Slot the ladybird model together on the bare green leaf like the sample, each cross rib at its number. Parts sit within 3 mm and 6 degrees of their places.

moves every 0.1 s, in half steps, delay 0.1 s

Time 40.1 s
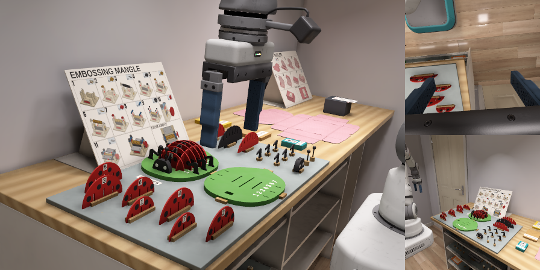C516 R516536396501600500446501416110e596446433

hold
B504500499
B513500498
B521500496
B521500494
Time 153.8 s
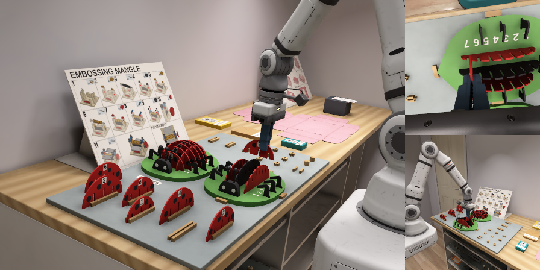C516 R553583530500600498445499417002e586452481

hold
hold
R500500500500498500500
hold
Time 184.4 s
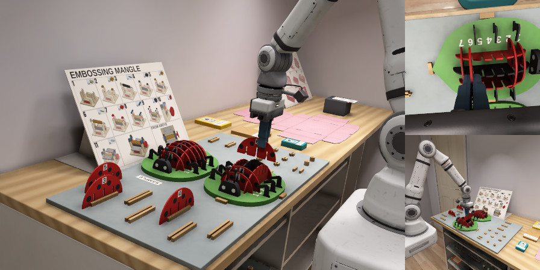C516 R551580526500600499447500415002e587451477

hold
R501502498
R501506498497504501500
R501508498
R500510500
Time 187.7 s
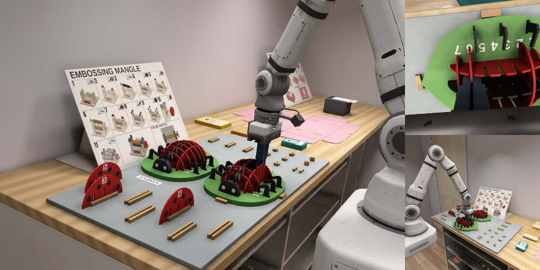C516 R551595526500600499445499416002e580457487

R500502500500500500511
hold
R500500500
hold
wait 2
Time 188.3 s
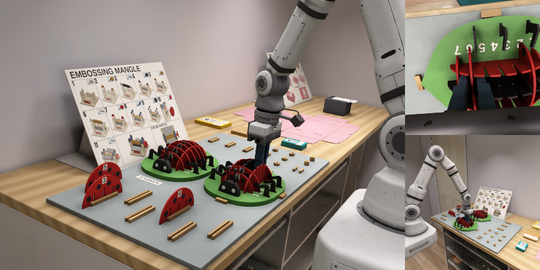C516 R551595526500600499445499416013e579457487

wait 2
R500486500
R500472500
R498456499500502500500
R493450497500504500500
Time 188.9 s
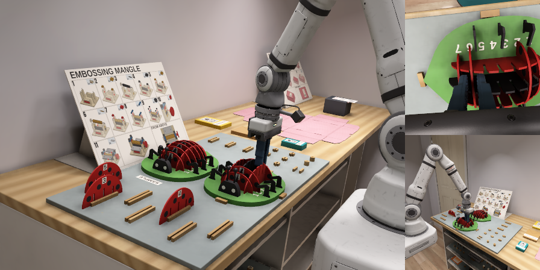C516 R551591526500600499445499416013e581455486

R473460488500512500500
R450478475500522500526
R420490462500536500500
R399494451500544500500
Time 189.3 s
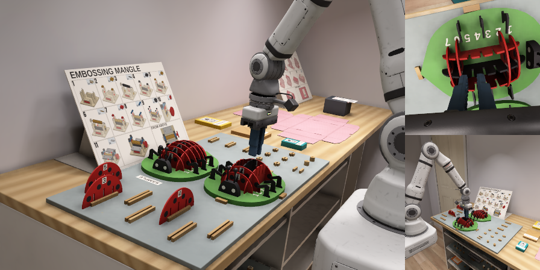C516 R544584523500600499436499423017e582453480

R384494446500550500500
R377498441497554501500
R375498440499556502500
R375500440499556502500
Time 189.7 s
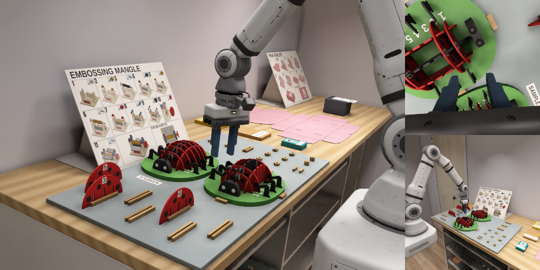C516 R520583512500600499413500450039e572455476

R375498440499556502500
R375500440497556501500
R375502440498554499500
R377502441500554500500
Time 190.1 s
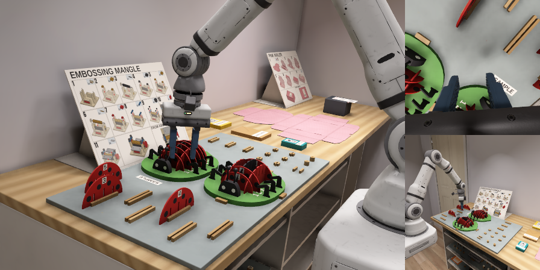C516 R495583500500600500401500487039e559460471

R377504441500556500500
R377504441499556502500
R384506446499552502500
R395508450499546502500
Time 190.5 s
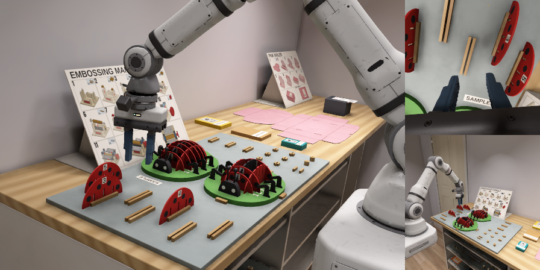C516 R470584488501600500403501525039e544469467

R413510459499540502500
R431512468499532502500
R455514479499522502500
R474514488500514500500
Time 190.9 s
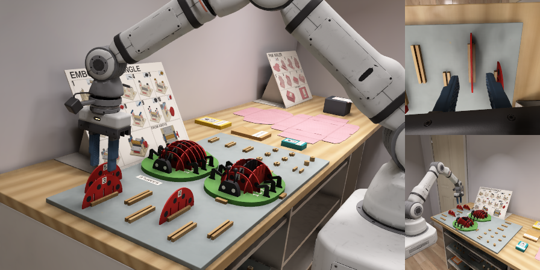C516 R454586480501600500413501550039e533480463

R489510496
hold
hold
hold
hold
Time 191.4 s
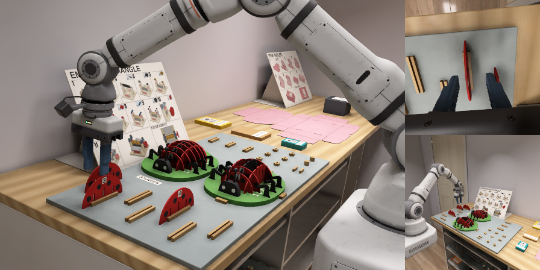C516 R451588479501600500415501553039e530483463

R506508496499500502480
R511518493
R512530492
R508536495
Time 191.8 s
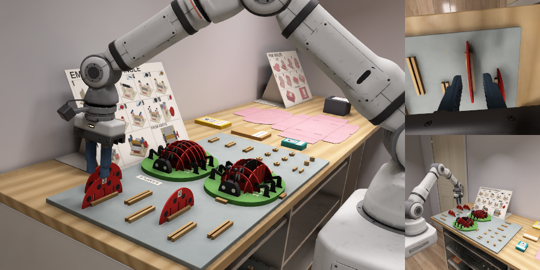C516 R453590478500600499415500553026e531483462

R506534496
R503522499500502500481
R500510500
R500506500500500500500
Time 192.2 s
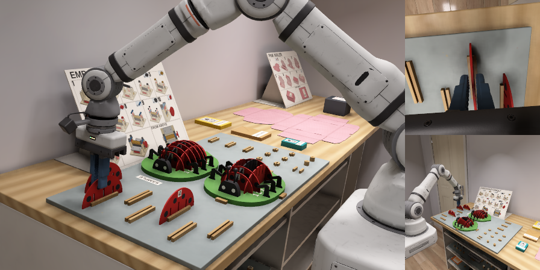C516 R454596477500600499416500554006e529485462

hold
hold
R502490501
R502476501500498500500
R507452503500488500500
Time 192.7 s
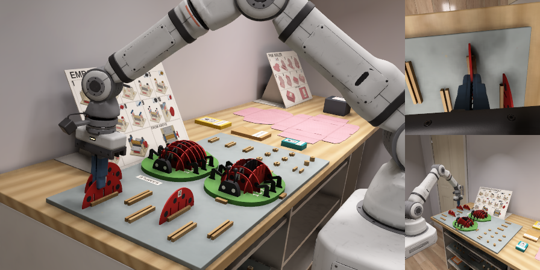C516 R454596477500600500416500554002e529485462

R518434504500476500500
R541426515500464500500
R567430527500456500500
R592442539500450500500
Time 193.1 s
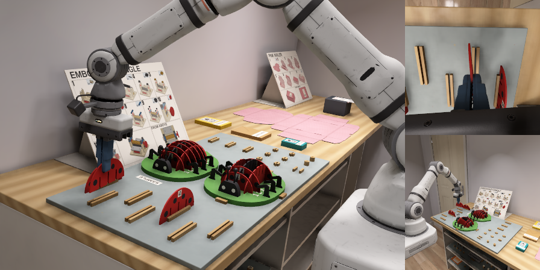C516 R457584479500600499409500541002e535477462

R611456546501446498500
R621472547501442498500
R625482549501442498500
R624490551501442498500
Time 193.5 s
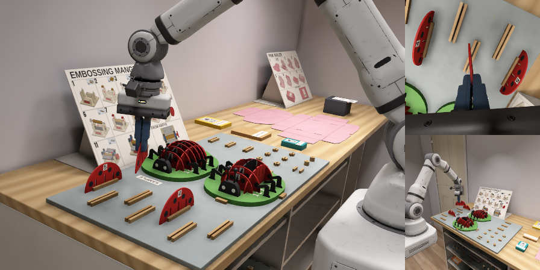C516 R478575487500600499400500504002e552463465

R624496551501442498500
R626498551501442498500
R626500551501442498500
R626502551501442498500
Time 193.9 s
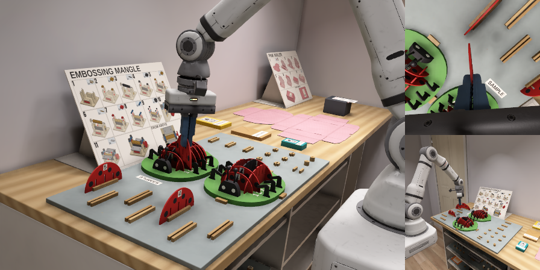C516 R503574497500600499407500464002e567454467

R622504550501444498500
R613504547501448498500
R600504542501454498500
R581506535501462498500
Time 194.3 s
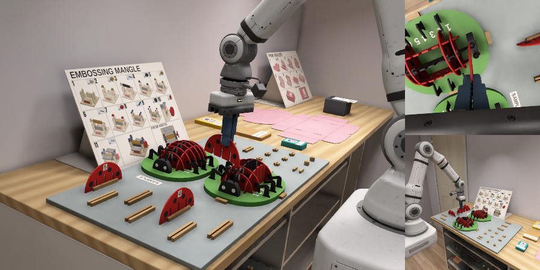C516 R528574507500600499427499431002e580450468

R562508528501470498500
R540508517501480498500
R524510511500488500500
R511508506500494500500
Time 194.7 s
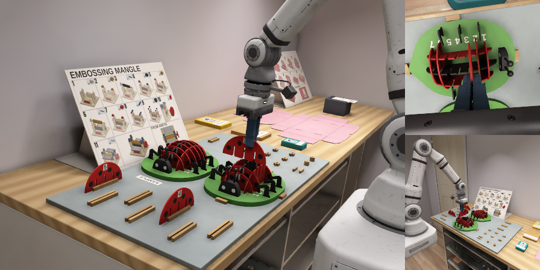C516 R541575513501600499444500417002e586448469

hold
R500500500
hold
hold
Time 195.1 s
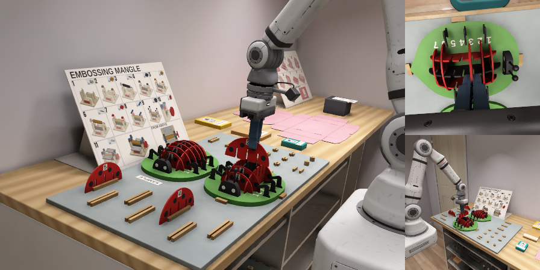C516 R543577514501600499447500415002e586449470

R501504498500502500500
R501508496499504502500
R501512498
R500512500
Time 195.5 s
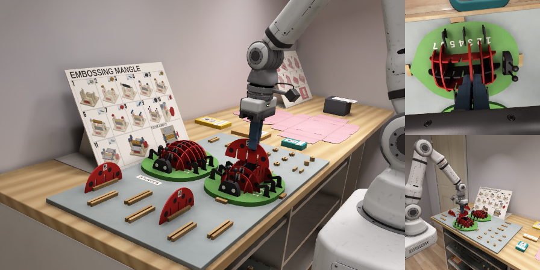C516 R543577513501600499445499416002e586449470

R500510500
R500510500
R500510500
R500512500
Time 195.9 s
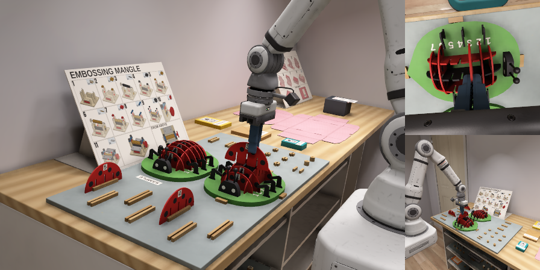C516 R543580513500600498445499416002e585449472

R500512500
R500512500
R500512500
R500512500
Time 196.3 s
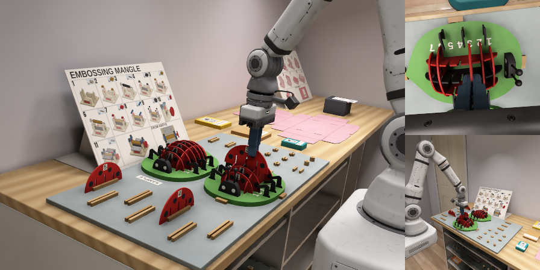C516 R543582513500600499445499416002e583450473

R500512500
R500514500
R500514500
R500512500
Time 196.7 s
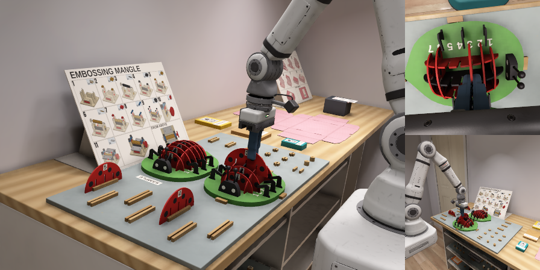C516 R543584513500600499445499416002e582451474

R500512500
R500512500
R500512500
R500512500
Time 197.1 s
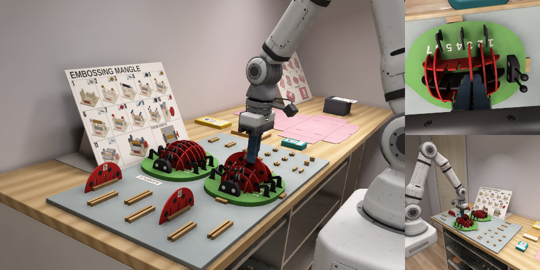C516 R543586513500600499445499416002e581452476

R500514500
R498514499
R500512500
R500512500
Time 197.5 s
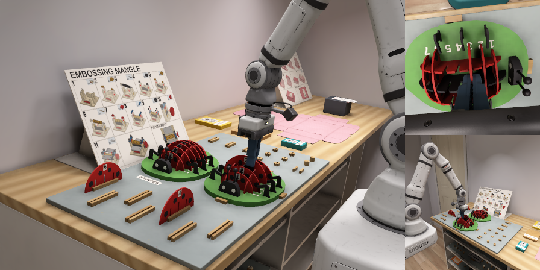C516 R543589513500600498445499416002e579453477

R500512500
R500512500
R500512500
R500512500
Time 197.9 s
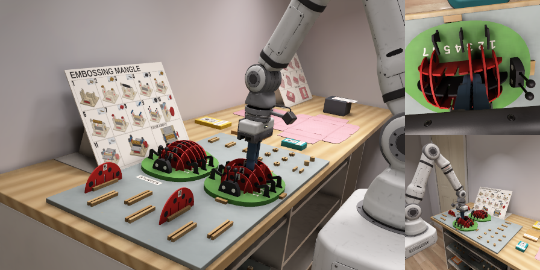C516 R543591513500600499445499416002e578454479

R500512500
R500512500
hold
hold
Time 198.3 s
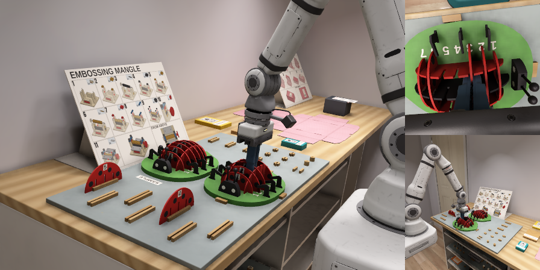C516 R543593513500600498445499416002e576455480

R500504500500500500511
R500502500
hold
hold
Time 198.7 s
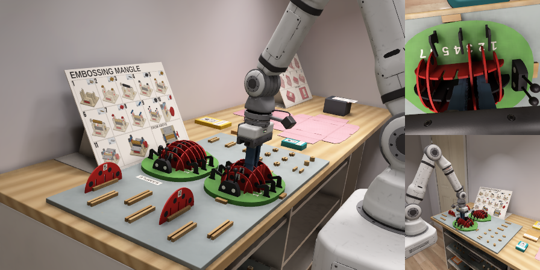C516 R543594513500600498445499416013e576455480

hold
hold
hold
R500488500
R500474500
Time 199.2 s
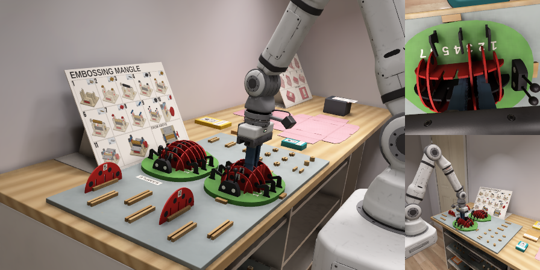C516 R543593513500600498445499416013e576455480

R498456499500502500500
R494446498500506500500
R476448495500516500500
R452458491500526500526
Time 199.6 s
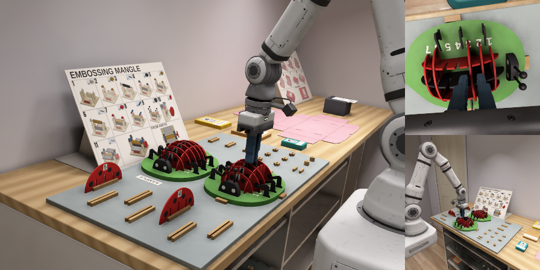C516 R542584513500600498443499418013e581451475

R421470488500538500500
R399478486500546500500
R384488484500550500500
R377494482500554500500
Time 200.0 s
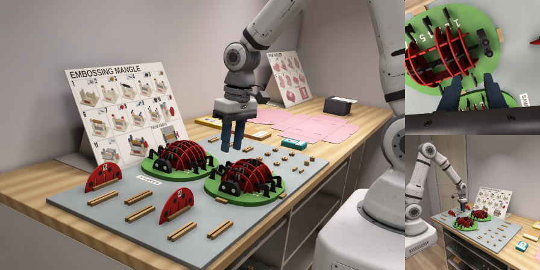C516 R525578511500600499422500437037e577452472

R375498481500554500500
R375500481499554502500
R375500481499556502500
R375500481499556502500
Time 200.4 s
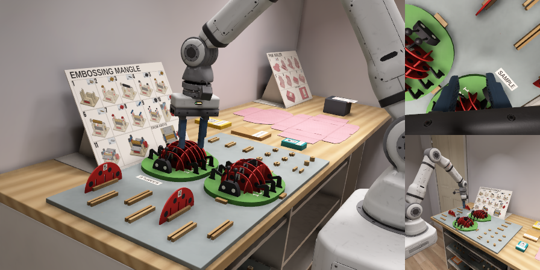C516 R500578507501600499405500470039e564458473

R375500481500556500500
R375500481500554500500
R377502482500554500500
R379508482499554502500
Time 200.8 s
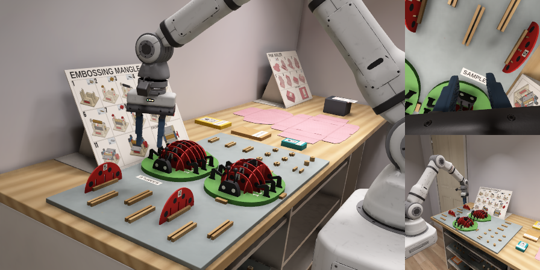C516 R474578503501600500400501509039e548468473

R389516484499550502500
R403522485499544502500
R427530490500536500500
R450536492500530500500
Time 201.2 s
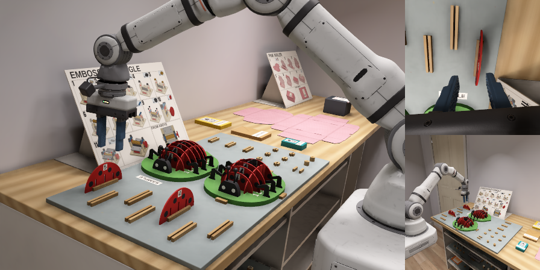C516 R453581499501600499409501541039e534482473

R474534496502520501500
R487526500501514503500
R497512501
hold
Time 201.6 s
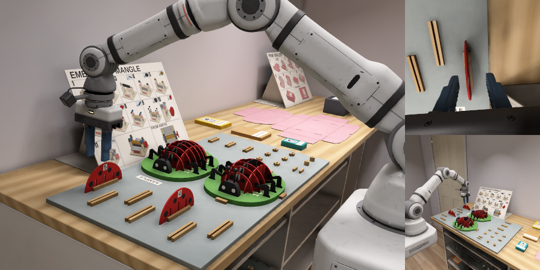C516 R447588499501600500415501553039e528490473

hold
hold
R506508496500500500480
R511518493
R512530492
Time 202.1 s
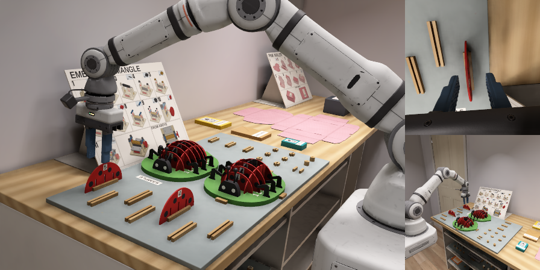C516 R448589498501600500415501553034e528490473

R510536495
R506534496
R503524499500500500481
R500512500
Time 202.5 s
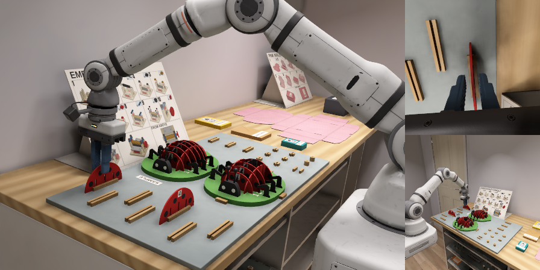C516 R450596497501600500415501553015e527491473

R500504500
hold
hold
R503490499
R503476499500498500500
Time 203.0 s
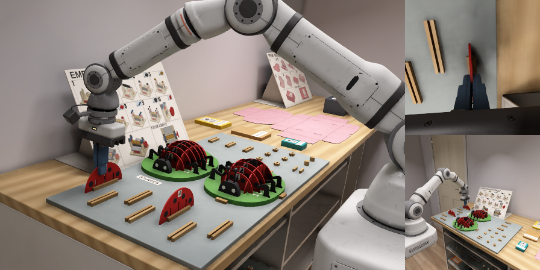C516 R450597497501600500416501554002e527492473

R506452500500490500500
R514436503500478500500
R535428509500468500500
R558430515500462500500
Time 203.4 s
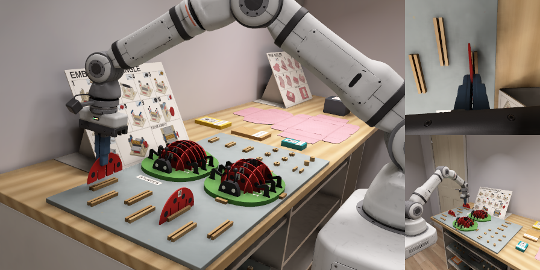C516 R451589497500600500412500547002e530487472

R586436522500456500500
R606448525500452500500
R617464529501450498500
R621474530501448498500
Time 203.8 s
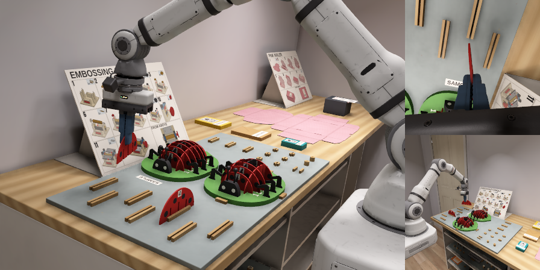C516 R467576502500600500402500519002e543472472

R623484531501448498500
R625490532501448498500
R625496532501448498500
R625498532501448498500
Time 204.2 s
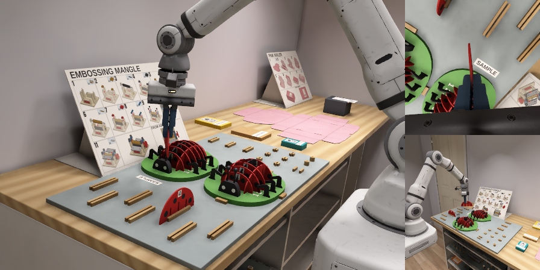C516 R491572508500600500401500483002e559460472

R625502532501450498500
R624502529501450498500
R624504529501448498500
R619504530501450498500
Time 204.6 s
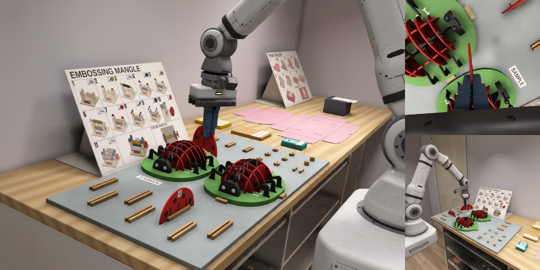C516 R517572514500600500414500449002e574453472

R609508528501454498500
R595510525501460498500
R576512520501468498500
R558512515499474497500
